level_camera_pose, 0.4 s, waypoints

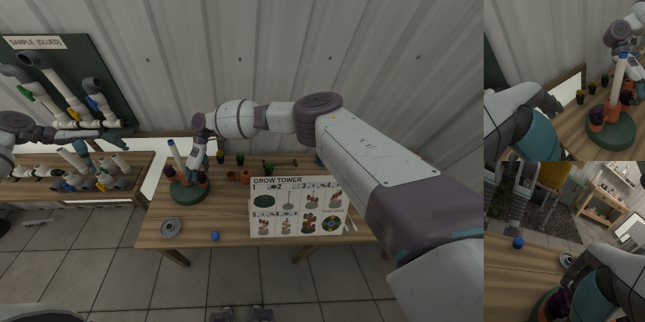R -197 632 461, -1 100 1, -47 0 -88, 58, tips 21 18 153, 31 96 155, 6 97 154. L -560 503 460, 38 90 -20, -47 0 -88, 119, tips 22 14 152, 30 -130 154, 6 -130 154. Base. Camera 785, 0 75 66, 100 0 0
R451658365499600501453500412058t500500500i500500500m500500500 L360626365538590480453500412119t500500500i500500500m500500500 B500500500

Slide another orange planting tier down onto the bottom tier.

R463645369481598508459500409072t501492500i499508500m500508500
